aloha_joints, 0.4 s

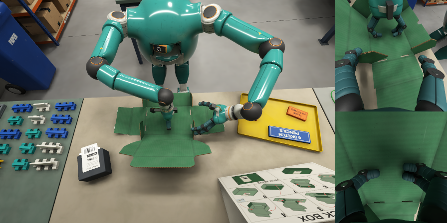R joints 119 36 -90 85 99 -77 -107, 516 11 2, -1 0 -100, -100 -1 1, 44, tips 0 -31 130, 12 30 130, -12 30 131. L joints 98 71 -73 80 145 -74 4, 537 154 85, -22 -75 -62, -96 27 1, 126, tips 0 71 146, 12 -70 146, -12 -81 142. Torso joints 385. Base. Camera 863 71 785, -45 -8 -89, -1 100 -9
[1.709, 1.240, -1.276, 1.392, 2.530, -1.290, 0.076, 1.00, 0.000, 0.071, 0.146, 0.012, -0.070, 0.146, -0.012, -0.081, 0.142, 2.083, 0.627, -1.570, 1.485, 1.723, -1.338, -1.869, 0.35, 0.000, -0.031, 0.130, 0.012, 0.030, 0.130, -0.012, 0.030, 0.131, 0.385, 0.000, 0.000, 0.000]

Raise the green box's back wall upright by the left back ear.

[1.504, 1.309, -1.160, 1.552, 2.590, -1.167, -0.029, 0.90, 0.000, 0.071, 0.145, 0.012, -0.064, 0.148, -0.012, -0.053, 0.150, 2.065, 0.618, -1.587, 1.486, 1.701, -1.318, -1.859, 0.44, 0.000, -0.035, 0.131, 0.012, 0.037, 0.135, -0.012, 0.039, 0.135, 0.385, 0.000, 0.000, 0.000]
